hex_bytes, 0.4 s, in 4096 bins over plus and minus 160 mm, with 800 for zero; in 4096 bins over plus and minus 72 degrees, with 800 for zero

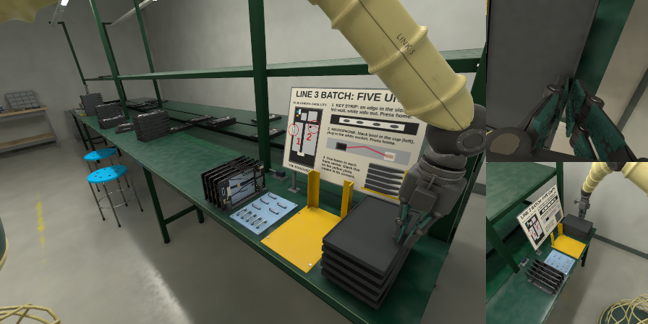R 316 365 380, -10 99 11, 65 14 -74, 9. Camera 503, -4 41 91, 100 9 0

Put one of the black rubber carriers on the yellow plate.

7F58088647FE8097FFE9C
